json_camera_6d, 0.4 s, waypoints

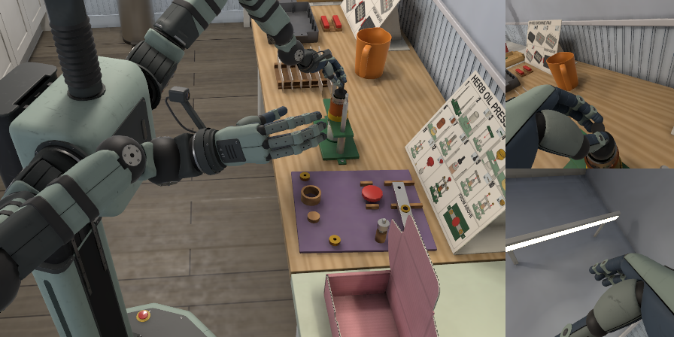R 61 -72 736, 87 -40 29, 40 21 -89, 81, tips 13 -10 103, 18 89 104, 3 90 105, -11 90 102. L 251 -245 1537, 61 72 34, -35 63 -69, 9, tips 13 -29 104, 20 -51 105, 4 -51 105, -8 -36 47. Base. Camera 1032, -1 -76 -65
{"right": {"position": [0.061, -0.072, 0.736], "rotation": [-0.298, -0.890, -0.344, 0.397, 0.212, -0.893], "gripper": 0.081, "thumb": [0.013, -0.010, 0.103], "index": [0.018, 0.089, 0.104], "middle": [0.003, 0.090, 0.105], "ring": [-0.011, 0.090, 0.102]}, "left": {"position": [0.251, -0.245, 1.537], "rotation": [0.711, -0.296, -0.638, -0.355, 0.632, -0.689], "gripper": 0.009, "thumb": [0.013, -0.029, 0.104], "index": [0.020, -0.051, 0.105], "middle": [0.004, -0.051, 0.105], "ring": [-0.008, -0.036, 0.047]}, "base": [0.000, 0.000, 0.000]}

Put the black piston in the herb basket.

{"right": {"position": [0.060, -0.072, 0.736], "rotation": [-0.300, -0.890, -0.344, 0.397, 0.212, -0.893], "gripper": 0.081, "thumb": [0.013, -0.010, 0.103], "index": [0.018, 0.089, 0.104], "middle": [0.003, 0.090, 0.105], "ring": [-0.011, 0.090, 0.102]}, "left": {"position": [0.250, -0.240, 1.542], "rotation": [0.711, -0.296, -0.637, -0.354, 0.632, -0.689], "gripper": 0.000, "thumb": [0.015, -0.045, 0.098], "index": [0.018, -0.041, 0.101], "middle": [0.004, -0.044, 0.102], "ring": [-0.008, -0.036, 0.047]}, "base": [0.000, 0.000, 0.000]}
